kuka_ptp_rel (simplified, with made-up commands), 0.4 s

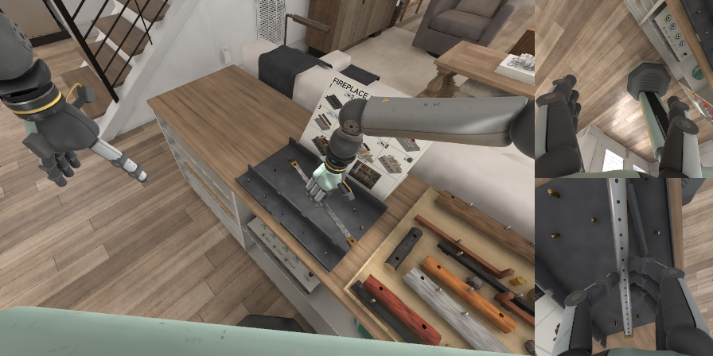R joints 93 26 -115 91 -64 7 33, 537 -130 106, -4 7 -100, -52 85 9, 12, tips 0 -15 144, 23 15 146, 0 15 146, -23 14 146. L joints 161 62 -140 131 -85 32 -123, 376 344 382, 0 0 -100, 0 -100 0, 126, tips 0 76 145, 23 -74 147, 0 -74 147, -23 -74 147. Torso joints 744. Base. Camera 129 7 727, 60 5 -80, 8 -100 0

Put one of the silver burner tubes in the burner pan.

R: PTP_REL {A1 -3.61, A2 -13.18, A3 -4.90, A4 -21.25, A5 3.29, A6 7.88, A7 -18.33}
R: GRIP(0.0)
L: PTP_REL {A1 -0.49, A2 0.27, A3 -0.22, A4 0.48, A5 0.49, A6 -0.78, A7 0.48}
SET_torso({t1 5.6})
